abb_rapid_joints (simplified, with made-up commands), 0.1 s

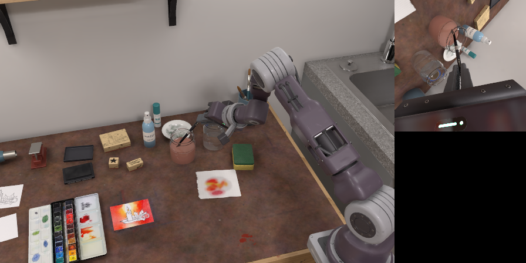R joints -24 58 -27 96 137 40 -86, 695 170 161, 74 36 -57, 8 79 61, 6. Camera -277 442 973, 74 -19 -65, -25 -97 0
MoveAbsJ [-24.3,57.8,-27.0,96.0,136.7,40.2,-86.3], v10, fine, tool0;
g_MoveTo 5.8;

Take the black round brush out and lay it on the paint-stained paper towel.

MoveAbsJ [-20.0,49.2,-23.3,97.9,126.2,35.7,-75.9], v400, fine, tool0;
g_MoveTo 0.0;
